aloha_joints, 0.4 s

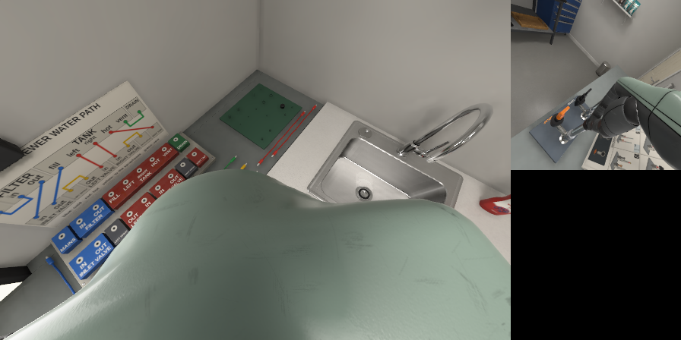R joints -96 68 41 24 -80 -39, -104 791 1121, 0 1 -100, -74 68 0, 0, tips 19 47 149, 23 60 150, 8 53 81, -13 50 72. Torso joints 682. Base. Camera 86 -20 1639, 38 -14 -91, -34 -94 0
[-1.682, 1.179, 0.718, 0.412, -1.391, -0.688, 0.00, 0.019, 0.047, 0.149, 0.023, 0.060, 0.150, 0.008, 0.053, 0.081, -0.013, 0.050, 0.072, 0.682, 0.000, 0.000, 0.000]

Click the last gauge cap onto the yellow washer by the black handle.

[-1.683, 1.214, 0.718, 0.406, -1.427, -0.673, 0.00, 0.020, 0.057, 0.146, 0.024, 0.054, 0.148, 0.008, 0.053, 0.081, -0.013, 0.050, 0.072, 0.682, 0.000, 0.000, 0.000]
